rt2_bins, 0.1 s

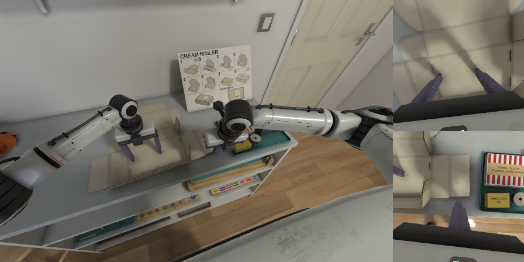R 430 -199 58, 26 1 -97, -9 -100 -3, 0. L 534 75 15, 1 0 -100, 2 -100 0, 103. Base. Head -18 48. Camera 143 -24 543, 64 -21 -74, -31 -95 0

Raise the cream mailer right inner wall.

0 128 123 119 126 127 137 255 128 128 128 128 128 128 47 128 128 128 128 128
